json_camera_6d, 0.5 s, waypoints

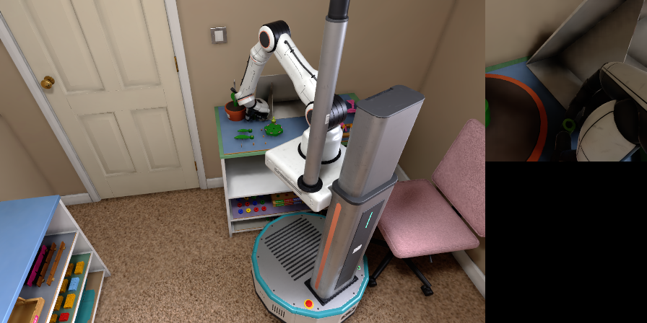R 66 -260 1783, -15 55 82, 79 -43 43, 8, tips 25 46 155, 25 88 156, 9 62 105, -14 57 93, -30 56 85. Base. Camera 1766, -4 -74 -67
{"arm": {"position": [0.066, -0.260, 1.783], "rotation": [-0.593, -0.715, 0.370, 0.791, -0.433, 0.432], "gripper": 0.008, "thumb": [0.025, 0.046, 0.155], "index": [0.025, 0.088, 0.156], "middle": [0.009, 0.062, 0.105], "ring": [-0.014, 0.057, 0.093], "little": [-0.030, 0.056, 0.085]}, "base": [0.000, 0.000, 0.000]}

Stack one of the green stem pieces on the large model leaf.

{"arm": {"position": [0.066, -0.261, 1.783], "rotation": [-0.593, -0.715, 0.370, 0.791, -0.433, 0.432], "gripper": 0.004, "thumb": [0.025, 0.048, 0.154], "index": [0.026, 0.083, 0.155], "middle": [0.009, 0.062, 0.103], "ring": [-0.014, 0.057, 0.091], "little": [-0.030, 0.056, 0.083]}, "base": [0.000, 0.000, 0.000]}
